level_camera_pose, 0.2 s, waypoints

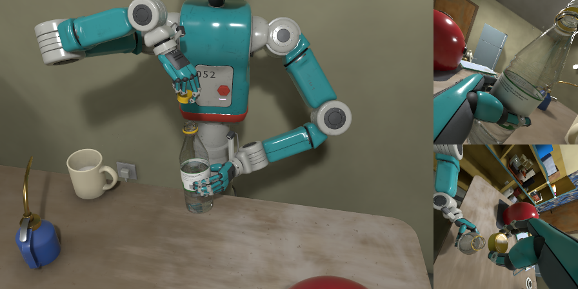R -49 442 683, 0 100 0, 77 0 -64, 27, tips 10 11 82, 16 48 83, 4 48 83, -6 28 40, -14 26 36. L -28 639 655, -99 9 -13, -10 24 97, 54, tips 12 3 83, 14 -62 84, 2 -61 83, -9 -60 81, -19 -60 72. Camera 739, 2 64 77, 100 -3 0
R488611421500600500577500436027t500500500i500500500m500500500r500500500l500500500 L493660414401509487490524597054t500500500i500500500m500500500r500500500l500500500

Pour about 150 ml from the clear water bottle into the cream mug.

R475609421500600500568500427012t500507499i500497499m500497499 L483660410403517485492536593039t500465498i500516500m501512498r500505500l501502501
